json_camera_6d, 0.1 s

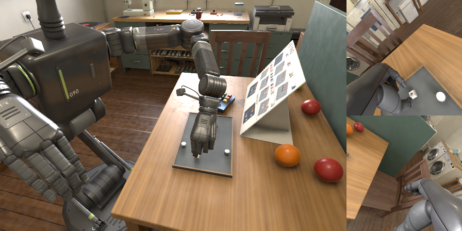R -198 89 348, 4 80 60, 87 27 -42, 96, tips 15 -12 123, 21 106 124, 4 106 125, -13 107 122, -28 104 102. L 84 119 695, 4 80 60, 33 -57 75, 12, tips 15 -27 125, 15 -66 126, 6 -43 74, -9 -40 66, -21 -39 59. Camera 560, -4 -80 -60
{"right": {"position": [-0.198, 0.089, 0.348], "rotation": [0.498, -0.534, 0.684, 0.867, 0.273, -0.417], "gripper": 0.096, "thumb": [0.015, -0.012, 0.123], "index": [0.021, 0.106, 0.124], "middle": [0.004, 0.106, 0.125], "ring": [-0.013, 0.107, 0.122], "little": [-0.028, 0.104, 0.102]}, "left": {"position": [0.084, 0.119, 0.695], "rotation": [-0.943, -0.171, 0.284, 0.330, -0.574, 0.749], "gripper": 0.012, "thumb": [0.015, -0.027, 0.125], "index": [0.015, -0.066, 0.126], "middle": [0.006, -0.043, 0.074], "ring": [-0.009, -0.040, 0.066], "little": [-0.021, -0.039, 0.059]}}

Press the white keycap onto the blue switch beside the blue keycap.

{"right": {"position": [-0.198, 0.088, 0.348], "rotation": [0.497, -0.533, 0.684, 0.867, 0.273, -0.417], "gripper": 0.096, "thumb": [0.015, -0.012, 0.123], "index": [0.021, 0.106, 0.124], "middle": [0.004, 0.106, 0.125], "ring": [-0.013, 0.107, 0.122], "little": [-0.028, 0.104, 0.102]}, "left": {"position": [0.084, 0.122, 0.696], "rotation": [-0.943, -0.169, 0.286, 0.330, -0.572, 0.751], "gripper": 0.013, "thumb": [0.015, -0.027, 0.125], "index": [0.015, -0.066, 0.126], "middle": [0.006, -0.043, 0.074], "ring": [-0.010, -0.039, 0.065], "little": [-0.021, -0.039, 0.059]}}
